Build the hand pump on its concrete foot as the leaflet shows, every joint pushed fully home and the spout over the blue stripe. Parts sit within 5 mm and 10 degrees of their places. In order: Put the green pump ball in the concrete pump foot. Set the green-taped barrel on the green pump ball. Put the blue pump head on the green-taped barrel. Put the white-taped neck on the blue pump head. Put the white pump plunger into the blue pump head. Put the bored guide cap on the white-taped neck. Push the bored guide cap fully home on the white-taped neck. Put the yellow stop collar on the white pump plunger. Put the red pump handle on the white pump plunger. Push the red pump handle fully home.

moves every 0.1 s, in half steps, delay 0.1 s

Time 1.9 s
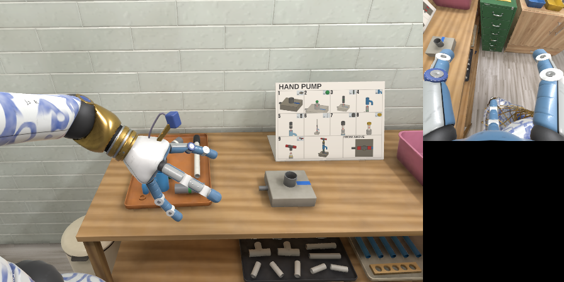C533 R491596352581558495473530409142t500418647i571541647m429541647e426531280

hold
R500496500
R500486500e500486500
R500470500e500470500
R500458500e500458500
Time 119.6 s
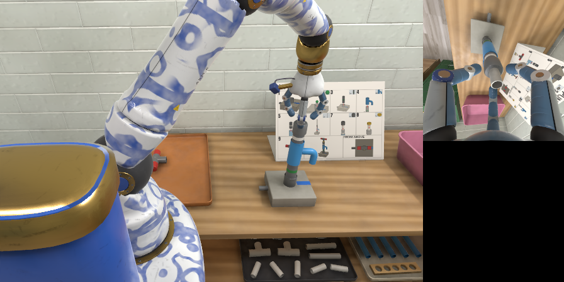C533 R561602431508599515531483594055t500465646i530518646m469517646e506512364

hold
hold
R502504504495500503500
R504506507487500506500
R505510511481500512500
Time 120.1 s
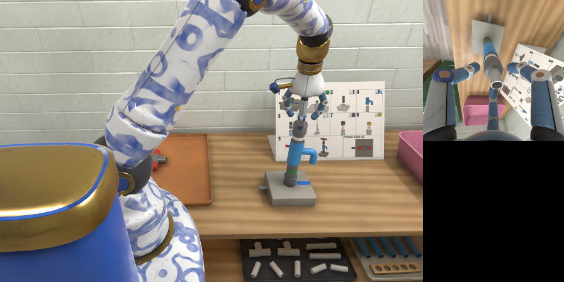C533 R561602431506599512531486594056t500464646i531518646m468518646e507512365

R504512507479500513500
R503520505482500509500
R501524502487500506500
R501522502493500504500
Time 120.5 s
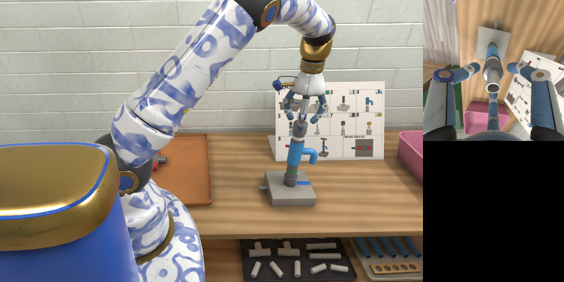C533 R561606432499600499532501595056t500464646i531518646m468518646e512519372

R500516500
hold
R500502500
hold
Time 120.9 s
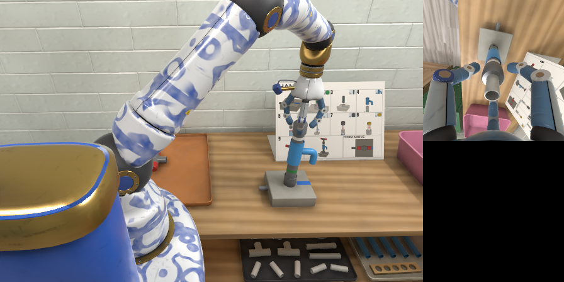C533 R562609432498600497532503595055t500464646i531518646m469518646e513521374

hold
Rt500502500i498498500m502499500
Rt500504500i497497500m504498500
Rt500504500i497497500
Rt500504500i496498500m504498500
Rt500504500i496498500m503498500
Rt500504500i496498500m503498500
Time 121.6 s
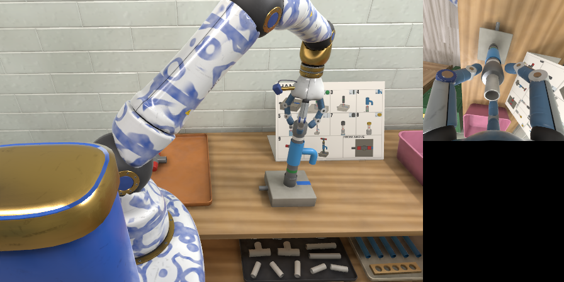C533 R562609432498600497532503595046t500469646i527515646m473515646e513522374

Rt500504500i496498500m503498500
Rt500499500i496498500m503498500
Ri501500500m503498500
Ri501500500m503498501
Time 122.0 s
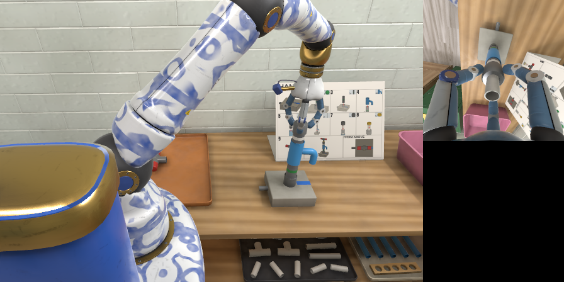C533 R561609432498600497532503595040t500471647i523514647m476513646e513521374

Rm504499500
Ri499500500m501500500
Rt500512496i485492494m514492493
Rt500524490i472484484m527485483
Rt500530485i464480475m535480474
hold
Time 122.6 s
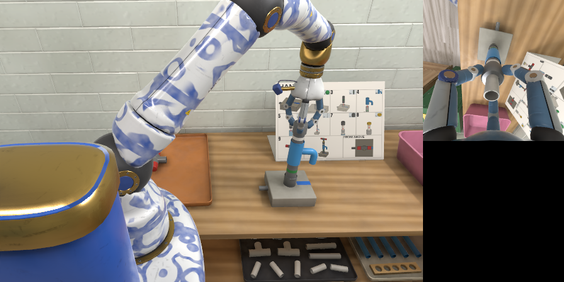C533 R562609432498600497532503595034t500473646i522512646m479512645e513522374

Ri466481476
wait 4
R500496500
hold
hold
R500508500
R497518499
R496520497502500499500
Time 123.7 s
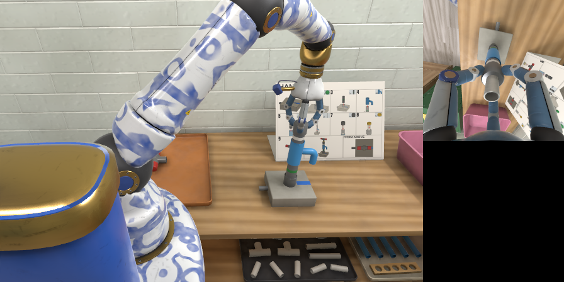C533 R562609432498600497532503595034t500473645i521512645m479512645e514522374

R496520496502500499500i466482477m534481477
R495518494502500499500i466481476m534481476
R495518494502500499500
hold
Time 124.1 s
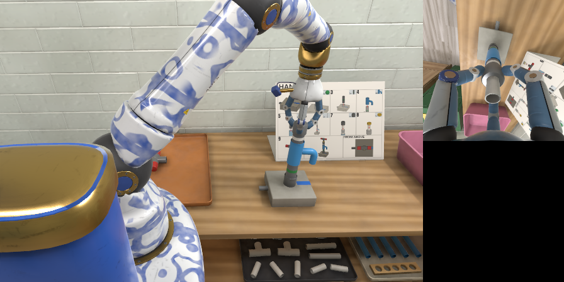C533 R561609432500600499532501595033t500474645i521513645m479512645e513520373

R496518496
hold
hold
R499510498
R499504498
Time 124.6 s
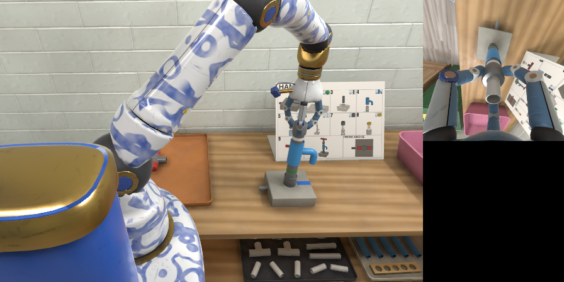C533 R561609432500600500532500595033t500475644i521513645m479513645e512519372

R500498500
R500490500
R500486500498500501500
R500484500498500501500
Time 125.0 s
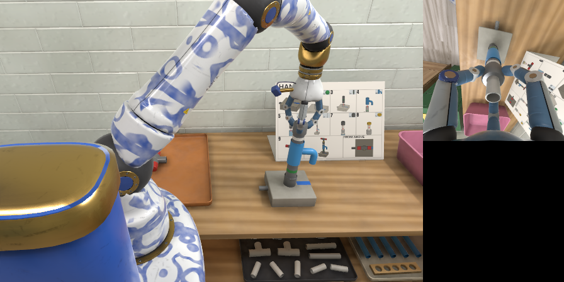C533 R561609432499600499532501595034t500474645i521513645m479513645e512520373

R497482499
R497480499
hold
hold
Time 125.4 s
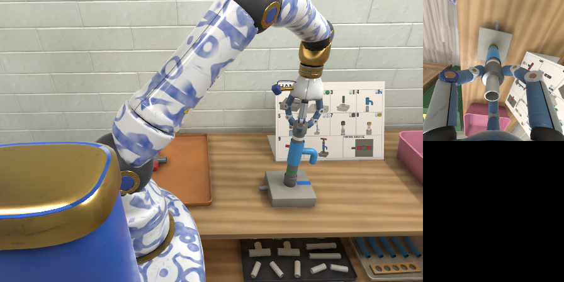C533 R561607432499600499532501595034t500474645i521513645m479512645e512519373

hold
hold
hold
hold
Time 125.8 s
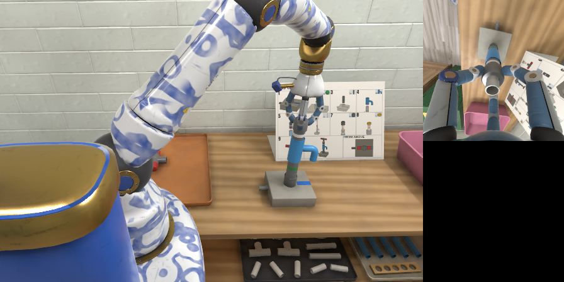C533 R561606432499600499532501595034t500474645i521513645m479512645e512519373

R500502500
hold
hold
hold
R496494497500498500500e503498492
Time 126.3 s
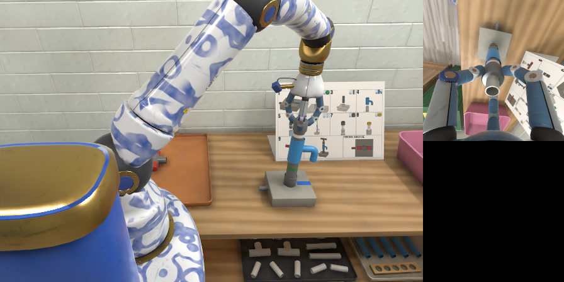C533 R561606432499600499532501595034t500474645i521513645m479512645e512519373

R496490496502496499500
R496488496502494499500
R496490497
R497494499500498500500
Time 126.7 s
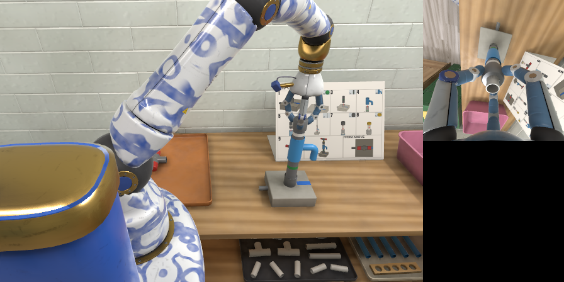C533 R560605431500600500529500596034t500474645i521513645m479512645e511518371

hold
hold
hold
R502500499
R502504499
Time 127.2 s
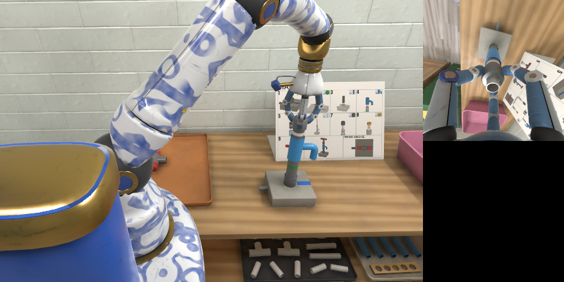C533 R560604431500600500529500596034t500474645i521513645m479512645e511518371

R500532500
R499556498
R499540498
R499510498
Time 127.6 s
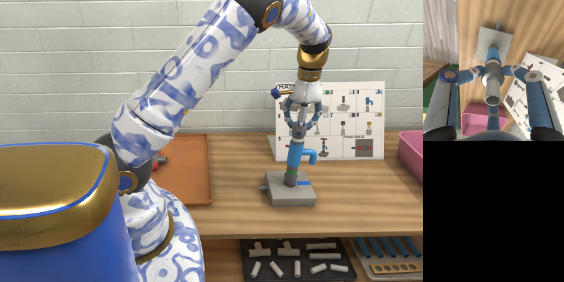C533 R560610431500600500529500596033t500474645i521512645m479512645e513519372

R500500500
R500492500
R499492498
hold
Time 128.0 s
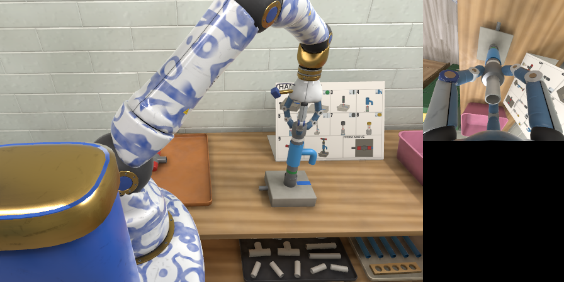C533 R560609431500600500529500596034t500474645i521512645m479512645e512519371

hold
R500496500t500514494i481489490m519489490
R500500500t500499500i499500500m501500500
Ri501500500m499500500
Rt500499500i501501500m499501500
Rt500499500i501501500m499501500
hold
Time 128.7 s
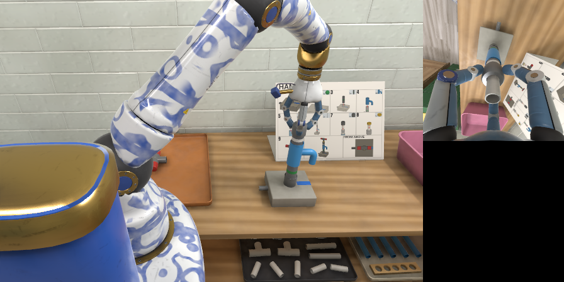C533 R560609431500600500529500596039t500471645i524514646m477514646e512519372

hold
R499496498
R499480498
R498458501
R494426505502498499500t500501500
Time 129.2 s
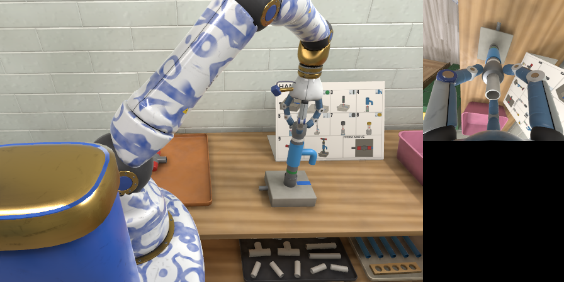C533 R560607431500600500529500596040t500471645i524514646m476514646e512518371

R483408511504494498500i502501500m498501500
R449424528509486491500t500499500i503501500m497501500
R415454549516478483500t500498501m497501501
R395476559522470478500t500497501i502501501e424446473
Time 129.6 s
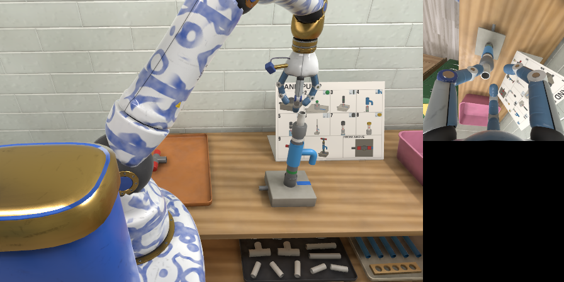C533 R550590437507600507519492598044t500470646i526515646m474515646e500509368

R394490560526466476500m498501501
R394500560526462476500
R392506561524458477500
R394512560522456478500
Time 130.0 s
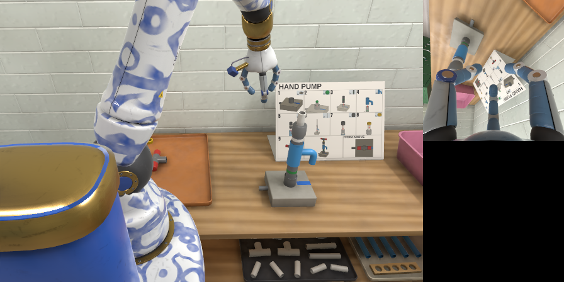C533 R531589449518595525493475597047t500468646i527516647m473516647e488502364

R395518559521452478500
R395524562517448480500
R396526561512448480500
R399530562508446480500
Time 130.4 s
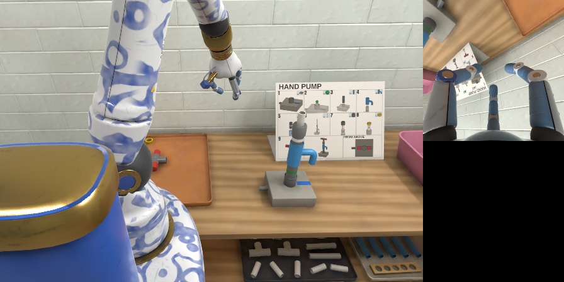C533 R506594463520586546452467581047t500468646i527516647m472516647e478499365

R401534561504444482500
R401540561502444481500
R403542560499446480500e510522560
R403544560495446482500e515530566
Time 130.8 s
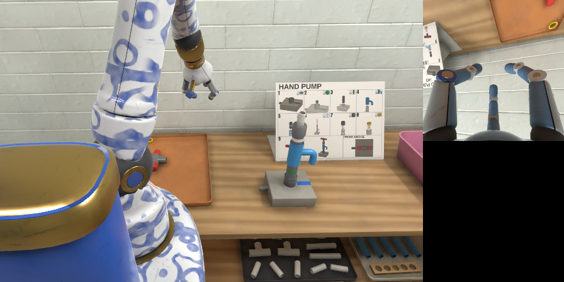C533 R484602476511584554420476554047t500468646i527516647m472516647e479502376

R404548559490446485500
R404554559487448484500
R408556557484450486500
R408560557479452486500
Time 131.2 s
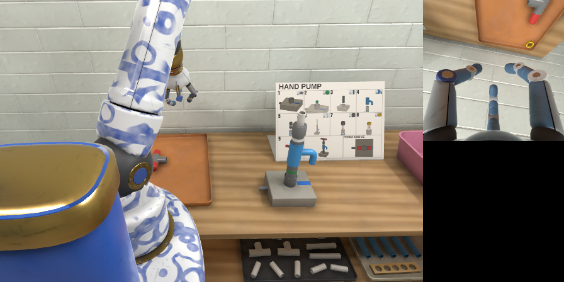C533 R466611486503587550404488526047t500468646i527516647m472516647e482509388

R414566557478456487500
R413572555475458490500
R417576553473460491500
R424582549471466492500
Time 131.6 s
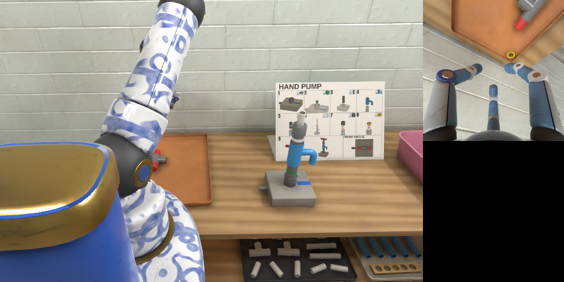C533 R445628499497595530400500491047t500468646i527516647m472516647e481533414

R429588545471470492500
R440592537477474494500
R454588528482480496500
R471568519489486496500
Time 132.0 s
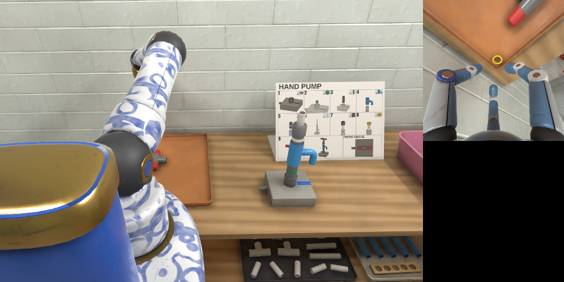C533 R433644506497599512404500473047t500468646i527516647m472516647e470553427

R485544510496492497500
R496520504
hold
hold
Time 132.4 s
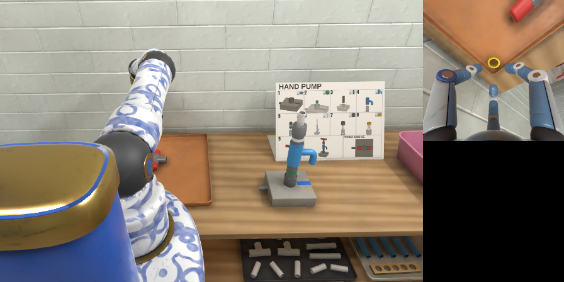C533 R430653507498600508405501468047t500468646i527516647m472516647e462566430

hold
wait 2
R501498502
hold
R500498500
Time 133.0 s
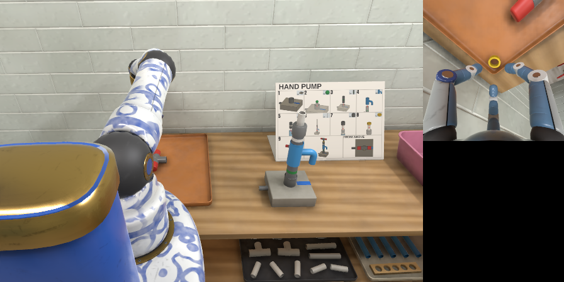C533 R430652508498600509405501468047t500468646i527516647m472516647e462566430

hold
hold
R498512501t500502501i498499500m502499500
R497526504500502500500t500503499i495497498m505497498
R496540504500504500500t500509497i488493495m513493495
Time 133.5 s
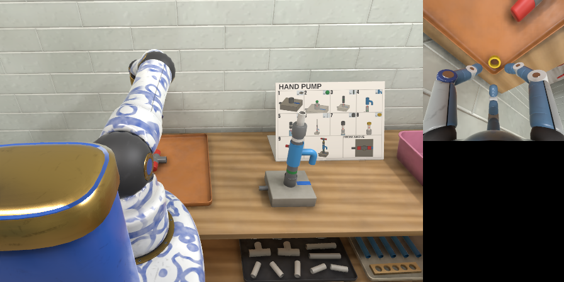C533 R430655508498600509405501469043t500470647i526515647m474515647e461568431

R496548502500504500500t500501500i499500500m501500500
R498540501
R500526500
R500512500
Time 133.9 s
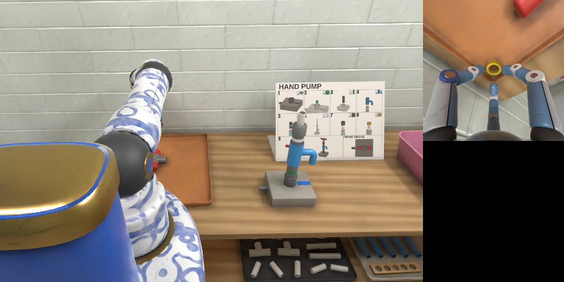C533 R429662508498600508404501470039t500472646i523514646m477514646e459573431

hold
Ri501500500
hold
R500500500
R500506500
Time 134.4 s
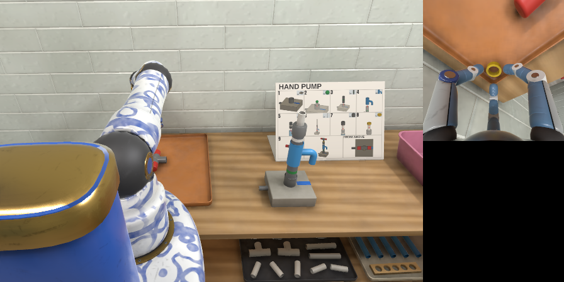C533 R429663508498600509405501470041t500471647i525514646m475515647e459574431

R500514500
R500518500
R501520497
R502516499
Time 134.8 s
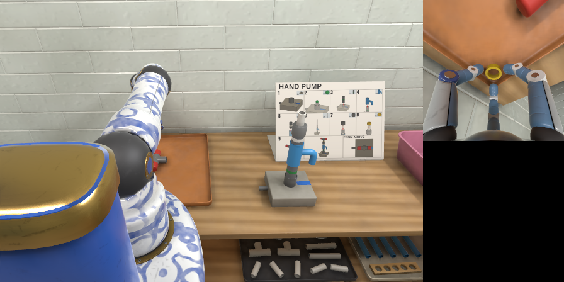C533 R429667508498600509405501470041t500471647i525514646m476514646e459577431

R502512499
R500506500
hold
Rm499502501
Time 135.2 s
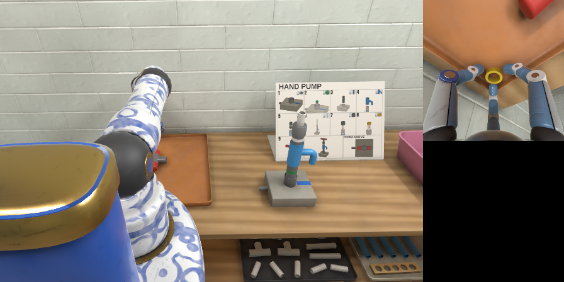C533 R430668508498600509404501470041t500471647i525514646m476513646e458578431

Rm498502501
Rt500503500i498499500m501500500
R501502497497500499500t500505500i496498500m504498500
R503502496495500498500t500505500
R503500496495500498500t500505500i496498500m504498500
Rt500505500i496498500m504498500
R500500500t500505500i496498500m504498500
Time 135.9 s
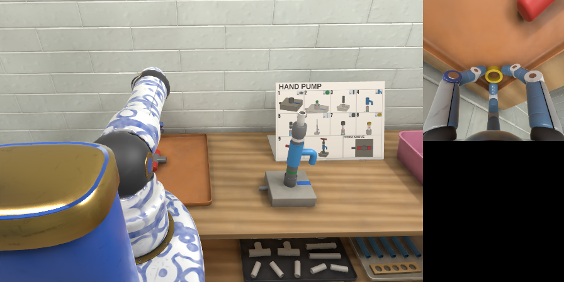C533 R430669508499600506404500470032t500477647i521512646m479512646e457579432

Rt500505498i494496498m506497498
Rt500516492i480488489m520488488
Rt500526485i468481477m532481477
Rt500528483i465480473m535480473
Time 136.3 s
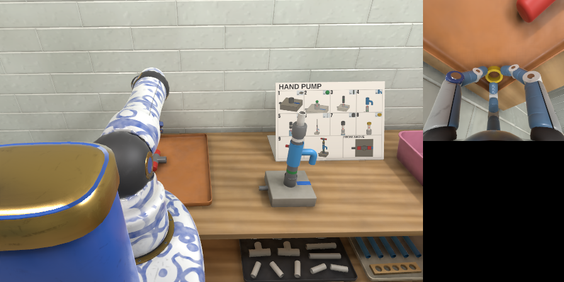C533 R430669508499600506404500470027t500480646i519511646m481511646e457580432

Rm534480474
R500496500
R500478500i466480474
R504454498503502501500e525462501
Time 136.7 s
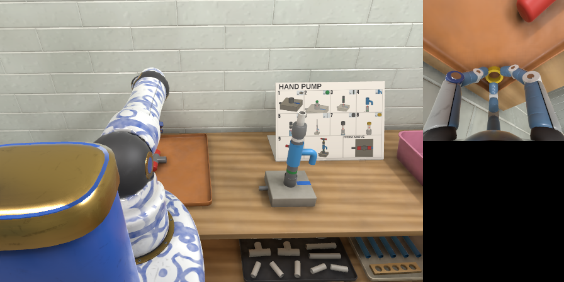C533 R430669508499600506404501470025t500481645i519511646m482511646e457579432

R521424487508506503500
R542402477515508504500
R558394464524512504500
R567396455529514504500
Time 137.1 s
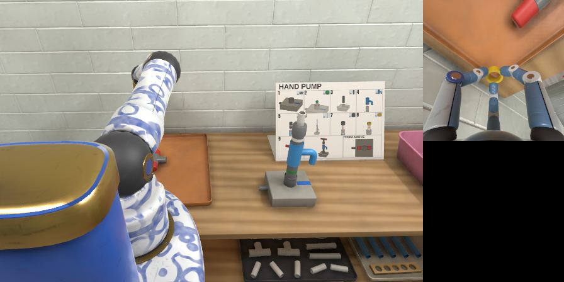C533 R435652505498599515403502475025t500481645i519511646m482511646e473554427

R576404446531516504500
R579410444531518504500e554372408
R583418443529520504500e533388405
R588424443526522503500e511396402
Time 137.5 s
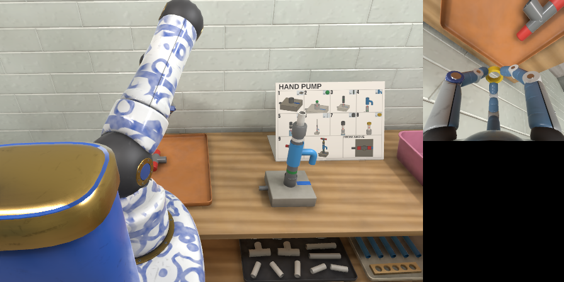C533 R451632495498592538401504487025t500481645i519511646m482511646e484526408

R591428441521524503500e494406404
R593432440517524503500e486420406
R596436441514526502500e488436410
R596440441510528502500
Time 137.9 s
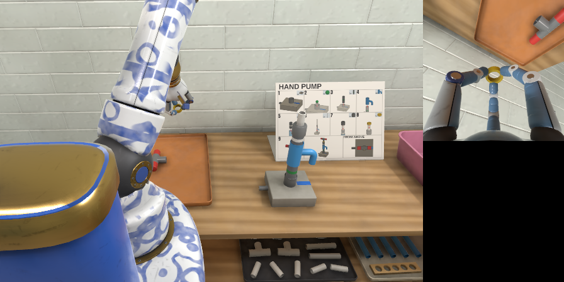C533 R470617483504585552400502505025t500481645i519511646m482511646e481508388

R598444442504530503500
R598448442500530504500
R600450441496530504500
R604450439491530504500
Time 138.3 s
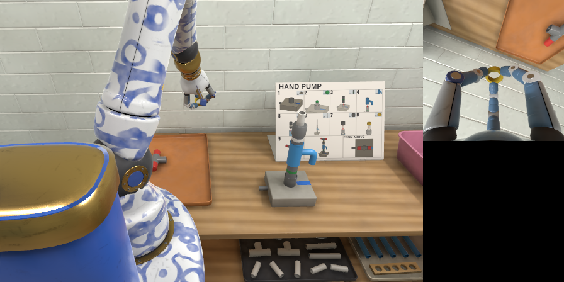C533 R489606472512583554403500523025t500481645i519511646m482511646e482503375

R605454441487530504500
R605458443483528506500
R607460442479526511500
R607464442477526512500
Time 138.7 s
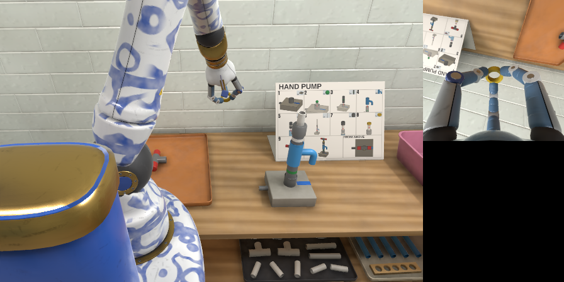C533 R511597459520588543410500543025t500481645i519511646m482511646e485500363

R609468441473524513500
R611472440471522514500e563528497
R613480441471520519500
R613486441472518521500
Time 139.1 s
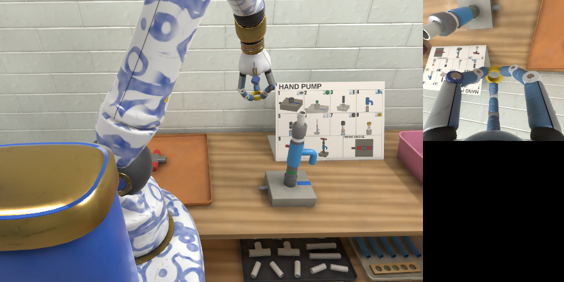C533 R536589445516596520420501560025t500481645i519511646m482511646e499506360

R608492443474514520500t500526484i465481473m533480474
R593498449479512515500
R570504461486508512500
R546506475494504505500
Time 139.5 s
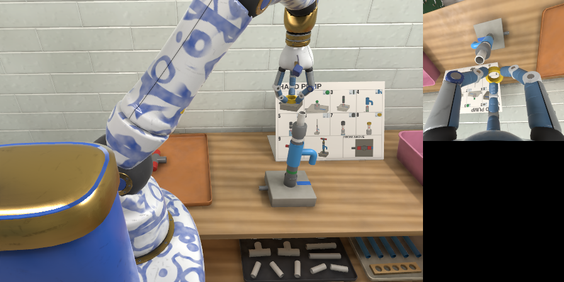C533 R555588434506600505426501567025t500481645i518512646m482511646e509513363

R521504489498502501500
hold
R500500500
hold
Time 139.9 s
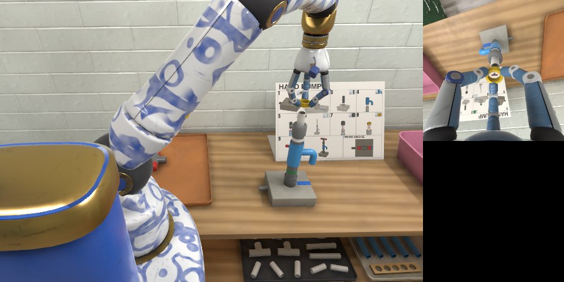C533 R561589431503600502427501569025t500481645i518512646m482510646e513516364

hold
R497506499
R496514497
R496520497503500501500
R499524498
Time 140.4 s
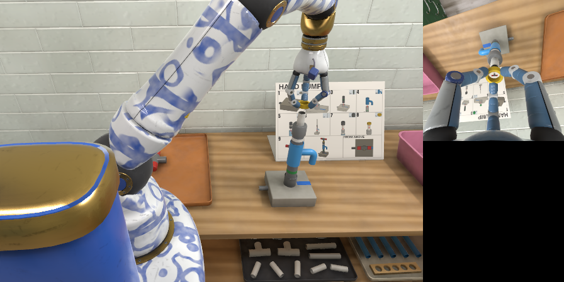C533 R561591430503600502427501569025t500481645i518512646m482510646e513516363

R499526498
R500524500
R500516500
hold
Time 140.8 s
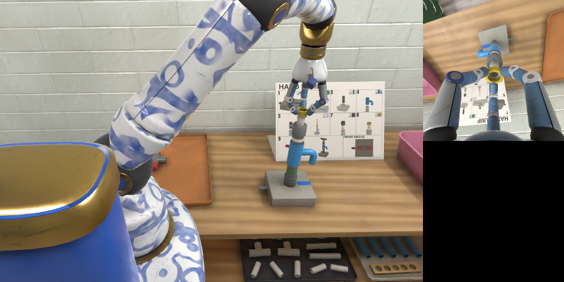C533 R561596430503600503427500568025t500481645i518512646m482510646e514517363

hold
hold
R500512500
R500524500
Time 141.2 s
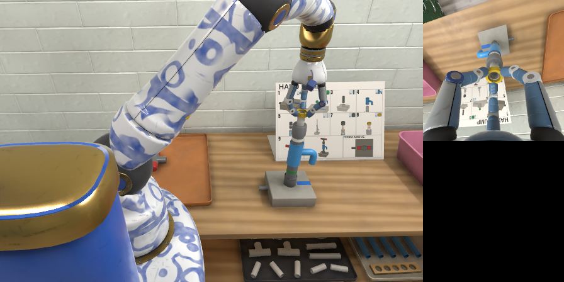C533 R561597430503600503427500568025t500481645i518512646m482510646e514517363

R499528498
R499526498t500526485i466479473m534481474
R499520498
R500514500
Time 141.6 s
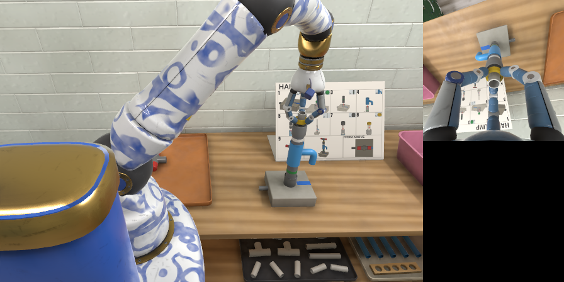C533 R561602430503600503427500569025t500481645i518512646m482511646e515518363

hold
hold
hold
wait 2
Rt500491499i499500497m500500497
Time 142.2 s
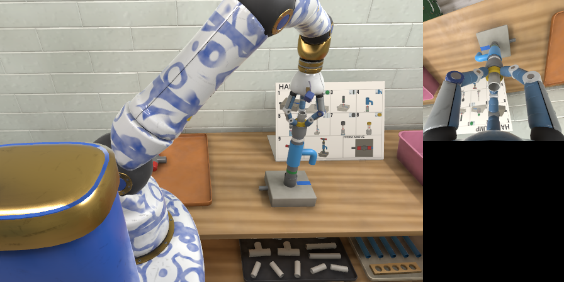C533 R561603430503600503427500568025t500481645i519511646m482511646e515519363

Rt500487498i508505499m492505499
Rt500489496i507505498m493505498
Rt500484499i508507499m492507499
Rt500491502i513508501m487508501
